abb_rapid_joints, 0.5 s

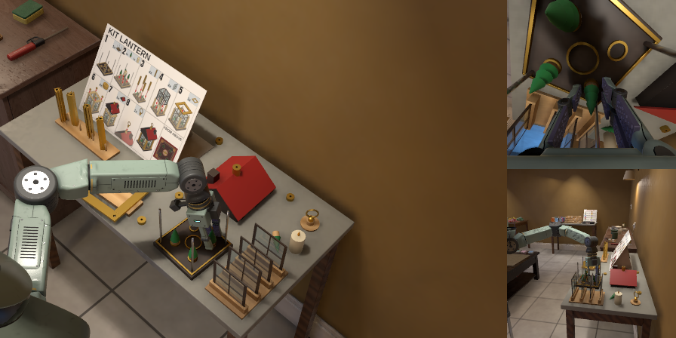R joints -32 101 97 93 73 71 -154, 760 -192 45, 1 -24 -97, 100 10 -1, 35. Torso joints 618. Base. Camera -199 -516 1504, 64 15 -75, 32 -94 8
MoveAbsJ [-31.9,101.1,96.7,92.8,72.6,70.8,-153.8], vmax, fine, tool0;
g_MoveTo 34.8;
Set_torso [618.4];
Set_base [0.0,0.0,0.0];

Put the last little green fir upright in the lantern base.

MoveAbsJ [-32.2,105.3,92.5,91.4,68.1,75.2,-153.2], vmax, fine, tool0;
